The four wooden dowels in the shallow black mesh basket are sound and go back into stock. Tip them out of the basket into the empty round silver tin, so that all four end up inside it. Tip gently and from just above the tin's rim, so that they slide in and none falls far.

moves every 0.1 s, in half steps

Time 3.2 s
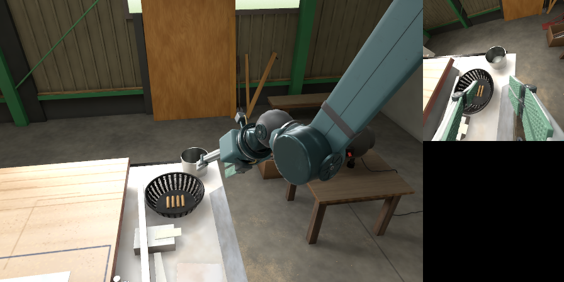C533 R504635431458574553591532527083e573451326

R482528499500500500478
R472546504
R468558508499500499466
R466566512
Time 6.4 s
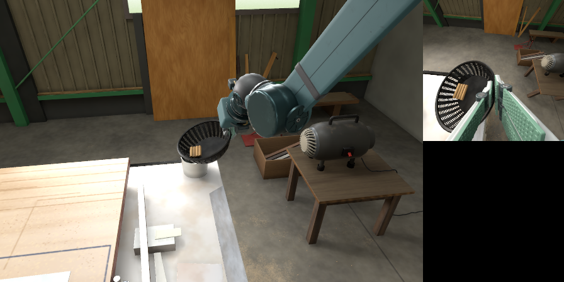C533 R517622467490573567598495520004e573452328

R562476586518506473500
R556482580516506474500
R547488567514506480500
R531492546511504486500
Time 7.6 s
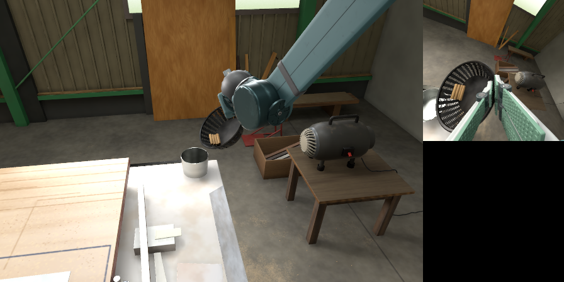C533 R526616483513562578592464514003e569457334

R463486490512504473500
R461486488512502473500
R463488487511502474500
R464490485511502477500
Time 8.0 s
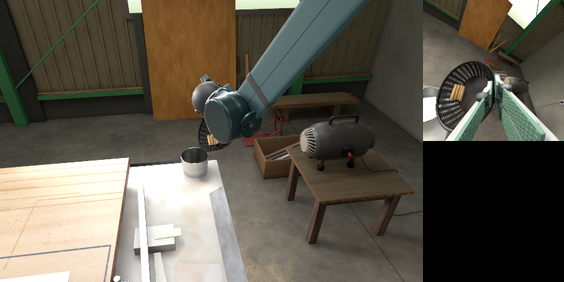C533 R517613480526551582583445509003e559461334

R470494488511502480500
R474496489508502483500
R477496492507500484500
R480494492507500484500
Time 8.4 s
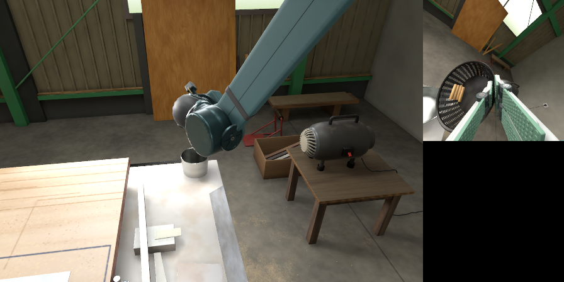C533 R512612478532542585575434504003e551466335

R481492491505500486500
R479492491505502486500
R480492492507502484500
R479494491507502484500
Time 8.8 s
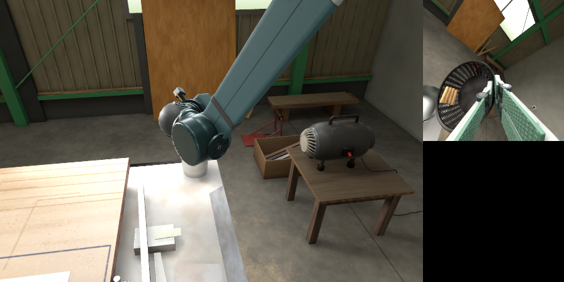C533 R507610476537535586567425501003e546469335

R479494491508500486500
R477494492508500486500
R477494492507502484500
R479494491507502484500
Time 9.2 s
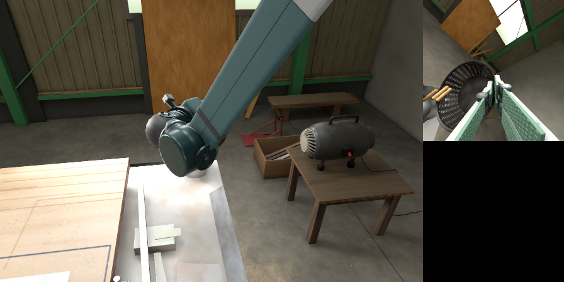C533 R502609474541526587558418497003e540473335

R479496491507502484500
R479496491507500484500
R480498492505500489500
R487500496505502491500
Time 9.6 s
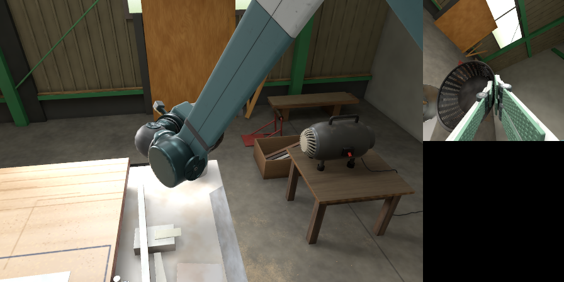C533 R498608472543518588549413493003e534478336

R494500497
R499500499
hold
hold
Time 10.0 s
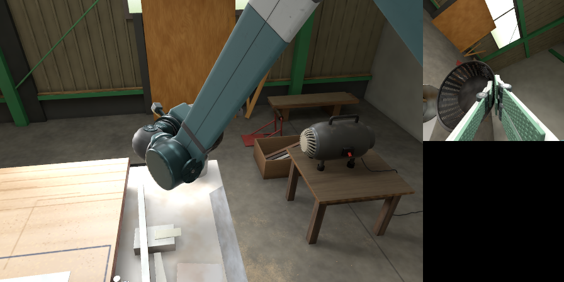C533 R498608472544516588548413492003e533479336

R497498483496498507500
R493500466493496516500
R493502449491496524500
R491508442485496530500
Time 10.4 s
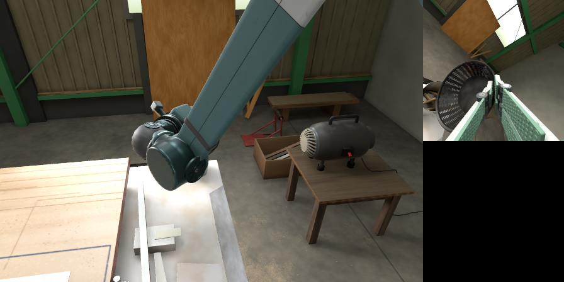C533 R496609464539526588560420497003e536473331

R493510438484496534500
R493514444483496536500
R493516449481496535500
R494516453481494535500
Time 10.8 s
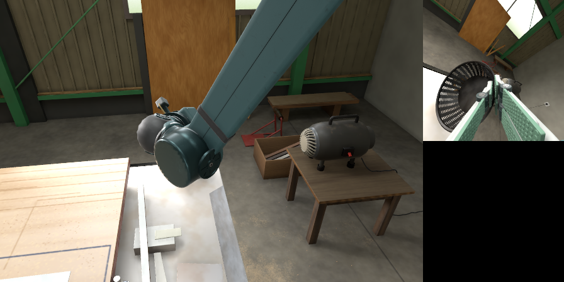C533 R495612451527546585578438508003e543462322

R497522459483494536500
R497524462483494536500
R498528468481494535500
R498532470481494535500
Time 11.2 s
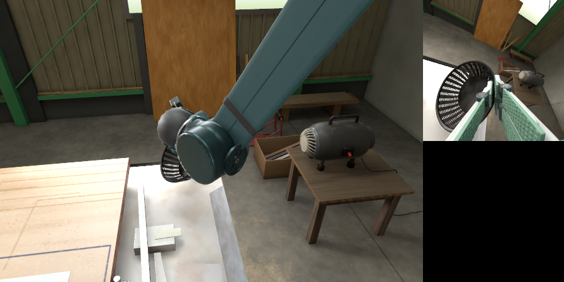C533 R494617444512559580590459516003e552455317

R499540475480494536500
R499546477478494535500
R499550483478494535500
R498556487480494533500
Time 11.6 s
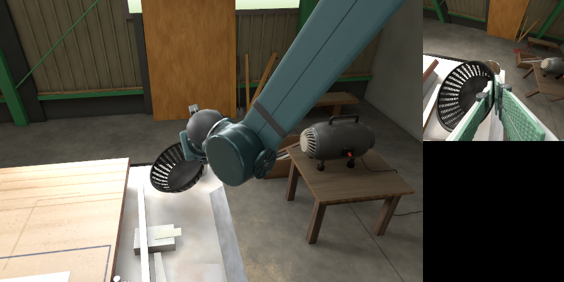C533 R494628438490570570597490524003e558453318

R500558492480494533500
R501562493477494533500
R501568496477494533500
R497572497477494533500
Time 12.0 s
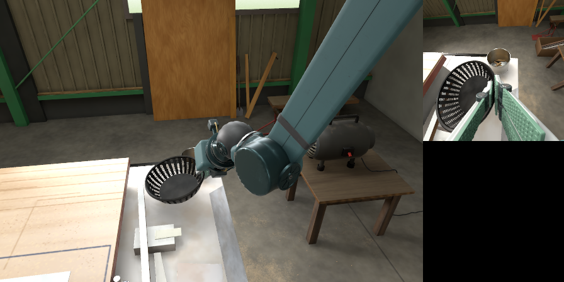C533 R493643436469574559595517527003e560458329

R497576497480494527500
R500576497484496520500
R499560499489498512500
R500536500
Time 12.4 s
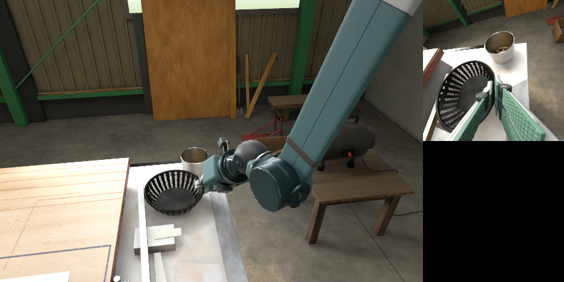C533 R493657436457574552590533527003e558469343

R501516499
hold
hold
hold
R500500503500500500540
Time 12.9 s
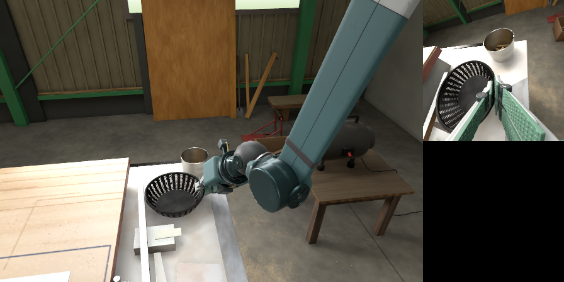C533 R493658436458575551591532527003e558470344

R499500501500500500540
R500500500500500500540
R500500500500500500540
R500500500500500500537
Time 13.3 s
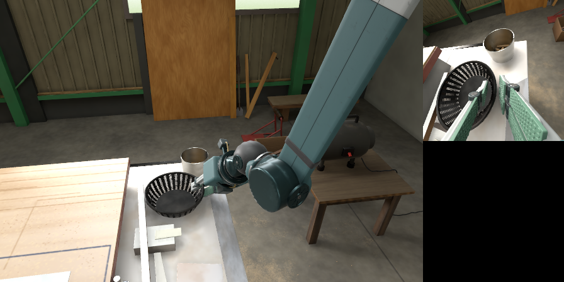C533 R493658436458575551591532527041e558470344

hold
hold
hold
R504492498
R511476494
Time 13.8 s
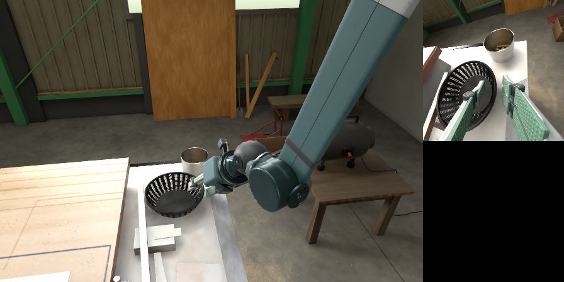C533 R493658436458575551591532527047e558469344

R519454488500500500519
R528434482
R535420481500500500540
R538414478501500501540
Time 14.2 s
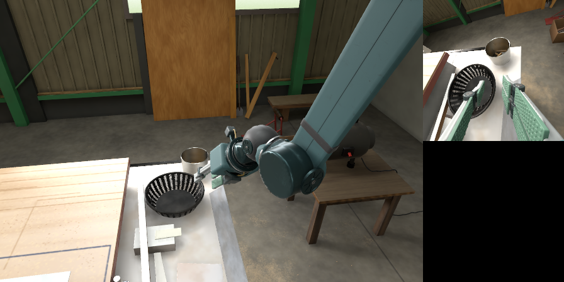C533 R499644432459576551591532527052e567458333

R533422479501500501540
R524440484501500501540
R514466491504500501540
R506486497504500501540
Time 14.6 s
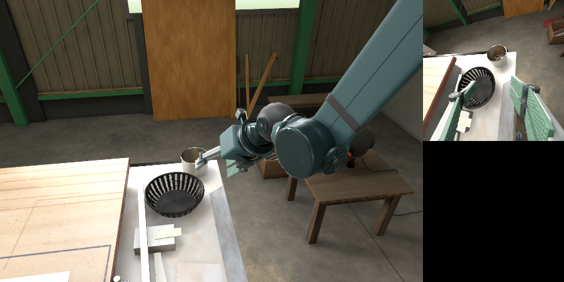C533 R505631428459576551591532527100e576448321

R501498501501500501540
R500502503500500500540
R500500500500500500536
hold
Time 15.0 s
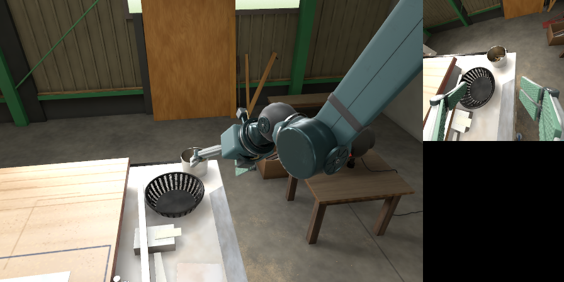C533 R505630429458575551591532527144e576448321

R500500500
hold
hold
hold
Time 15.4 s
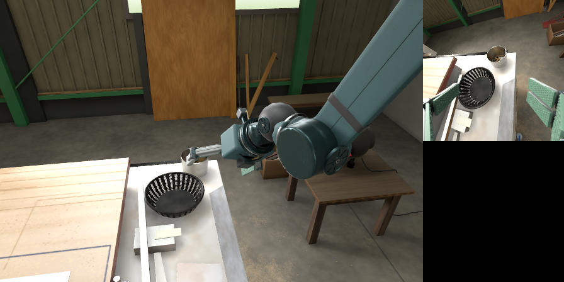C533 R505630429458575551591532527164e576448321

hold
hold
hold
hold
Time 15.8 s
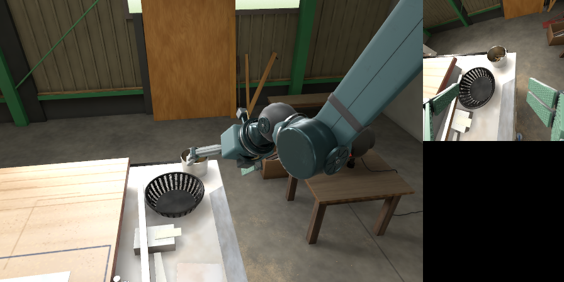C533 R505630429458575551591532527164e576448321

hold
hold
hold
hold
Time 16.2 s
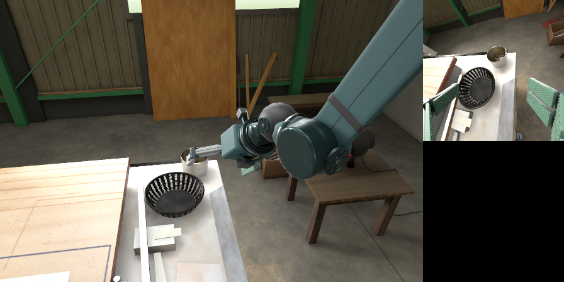C533 R505630429458575551591532527164e576448321

done
